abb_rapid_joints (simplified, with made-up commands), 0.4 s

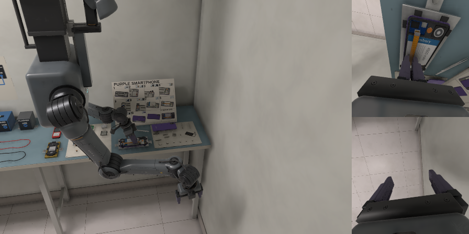R joints 18 -5 17 84 38 -99 34, 515 -317 56, 11 24 -97, 99 5 13, 94. L joints -25 23 -30 125 24 -75 12, 302 177 36, 33 -1 -94, 2 100 0, 9. Torso joints 561. Base. Camera 239 -1137 1106, 19 80 -56, 98 -21 3
T_ROB_R: MoveAbsJ [17.7,-4.5,16.7,84.1,37.9,-99.2,33.7], v10, fine, tool0;
T_ROB_R: g_MoveTo 94.0;
T_ROB_L: MoveAbsJ [-25.3,23.1,-30.3,125.0,24.3,-74.7,12.0], v10, fine, tool0;
T_ROB_L: g_MoveTo 9.3;
Set_torso [561.1];
Set_base [0.0,0.0,0.0];

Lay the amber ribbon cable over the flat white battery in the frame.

T_ROB_L: MoveAbsJ [-26.1,22.4,-29.3,124.7,23.5,-73.2,11.8], v10, fine, tool0;
T_ROB_L: g_MoveTo 8.7;
